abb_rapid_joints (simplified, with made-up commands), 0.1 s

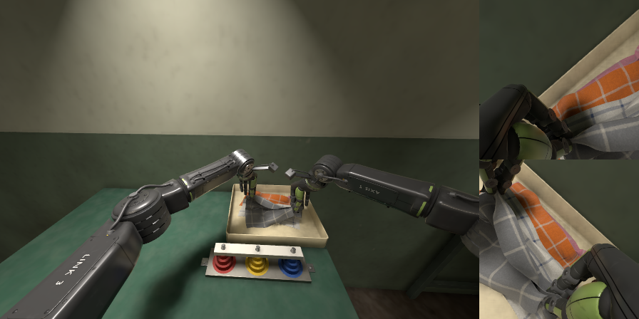R joints 98 41 -98 83 -97 62 -142, 594 -194 876, -17 6 -98, 98 15 -16, 0, tips 18 42 125, 22 54 127, 7 53 127, -12 47 122, -28 49 110. L joints 87 3 -81 51 63 -66 42, 664 -29 880, -5 -5 -100, -98 17 4, 0, tips 16 -41 125, 22 -52 126, 6 -48 124, -13 -47 122, -28 -49 109. Torso joints 308. Base. Camera 116 2 1309, 90 4 -44, 4 -100 0
T_ROB_R: MoveAbsJ [97.5,40.9,-98.3,82.8,-97.2,62.1,-141.7], v10, fine, tool0;
T_ROB_R: g_MoveTo 0.0;
T_ROB_R: Set_thumb [17.5,41.8,124.7];
T_ROB_R: Set_index [22.1,54.1,126.7];
T_ROB_R: Set_middle [7.4,53.2,126.7];
T_ROB_R: Set_ring [-12.5,46.9,121.7];
T_ROB_R: Set_little [-27.9,48.8,109.7];
T_ROB_L: MoveAbsJ [87.4,3.0,-80.7,50.8,62.6,-66.0,41.9], v10, fine, tool0;
T_ROB_L: g_MoveTo 0.0;
T_ROB_L: Set_thumb [16.4,-40.6,124.9];
T_ROB_L: Set_index [21.9,-51.7,126.1];
T_ROB_L: Set_middle [5.5,-48.4,124.2];
T_ROB_L: Set_ring [-12.7,-47.0,122.0];
T_ROB_L: Set_little [-28.0,-49.1,109.4];
Set_torso [308.5];
Set_base [0.0,0.0,0.0];

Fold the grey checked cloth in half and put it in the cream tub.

T_ROB_R: MoveAbsJ [97.5,40.8,-98.2,82.6,-96.4,62.9,-142.1], v20, fine, tool0;
T_ROB_R: Set_thumb [21.0,81.3,101.5];
T_ROB_R: Set_index [19.1,28.2,113.4];
T_ROB_R: Set_middle [4.9,39.2,119.1];
T_ROB_R: Set_ring [-12.5,47.2,121.7];
T_ROB_R: Set_little [-27.8,48.8,109.7];
T_ROB_L: MoveAbsJ [87.4,3.3,-80.3,51.3,63.5,-67.5,41.7], v40, fine, tool0;
T_ROB_L: Set_thumb [21.3,-81.8,101.3];
T_ROB_L: Set_index [17.9,-26.6,113.7];
T_ROB_L: Set_middle [4.7,-38.7,118.7];
T_ROB_L: Set_ring [-12.7,-46.9,122.0];
T_ROB_L: Set_little [-27.5,-49.8,109.5];
Set_base [0.0,-0.2,0.0];
